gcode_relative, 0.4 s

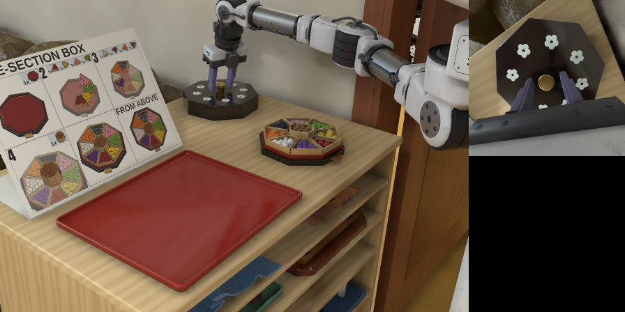R 965 -193 65, 22 -6 -97, -26 -97 0, 46. Base. Camera -80 922 630, 59 -66 -46, -74 -67 1

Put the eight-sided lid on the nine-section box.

G91 G1 X1.2 Y0.5 Z-4.4 A0.0 B0.0 C0.0 S20.4
